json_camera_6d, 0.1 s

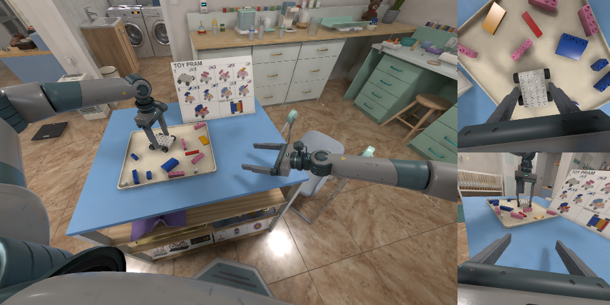R 94 14 679, -84 -9 54, 45 -67 59, 118. L -317 -62 759, 0 66 75, -23 73 -64, 78. Base. Head 12 49. Camera 1372, 0 -66 -75
{"right": {"position": [0.094, 0.014, 0.679], "rotation": [-0.313, -0.735, -0.601, 0.449, -0.673, 0.588], "gripper": 0.118}, "left": {"position": [-0.317, -0.062, 0.759], "rotation": [0.973, 0.173, -0.156, -0.233, 0.733, -0.639], "gripper": 0.078}, "base": [0.000, 0.000, 0.000], "head": [0.202, 0.851]}

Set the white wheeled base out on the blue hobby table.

{"right": {"position": [0.094, 0.014, 0.680], "rotation": [-0.313, -0.735, -0.601, 0.449, -0.673, 0.588], "gripper": 0.118}, "left": {"position": [-0.317, -0.060, 0.761], "rotation": [0.973, 0.172, -0.157, -0.233, 0.733, -0.640], "gripper": 0.038}, "base": [0.000, 0.000, 0.000], "head": [0.201, 0.851]}
